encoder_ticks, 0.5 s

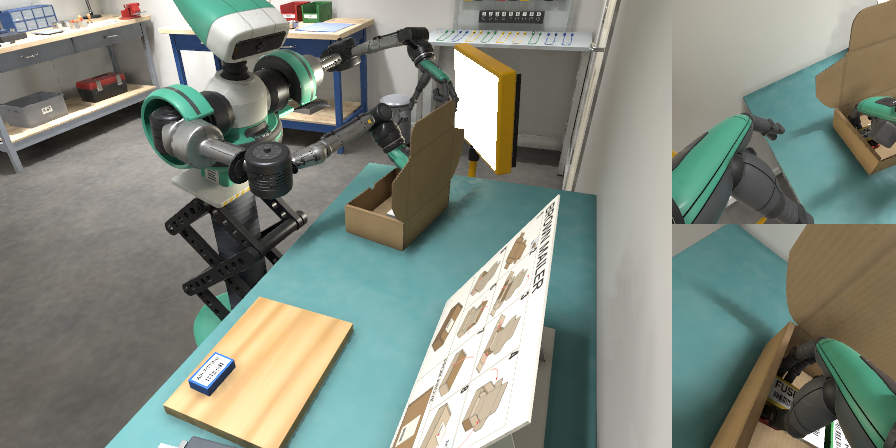R joints 93 7 -84 89 44 -90 83, 547 100 34, 2 1 -100, 100 -6 2, 34, tips 15 21 124, 24 69 125, 7 70 126, -10 43 56, -22 41 51. L joints 40 93 -11 113 108 -62 27, 485 311 186, -2 -43 -90, -100 7 -1, 96, tips 15 12 123, 24 -106 124, 6 -106 125, -10 -40 66, -21 -39 60. Torso joints 188. Base. Camera 972 -897 616, -48 70 -53, 84 54 -5
3109,2132,1093,3059,2554,1028,2992,34,15,21,124,24,69,125,7,70,126,-10,43,56,-22,41,51,2503,3108,1924,3335,3272,1343,2357,96,15,12,123,24,-106,124,6,-106,125,-10,-40,66,-21,-39,60,188,0,0,2048

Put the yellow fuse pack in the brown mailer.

3109,2132,1091,3060,2552,1028,2993,60,15,7,124,24,81,125,7,81,126,-10,40,62,-21,39,58,2504,3108,1924,3336,3272,1343,2357,96,16,13,123,23,-106,124,6,-106,125,-10,-40,66,-21,-39,60,188,0,0,2048
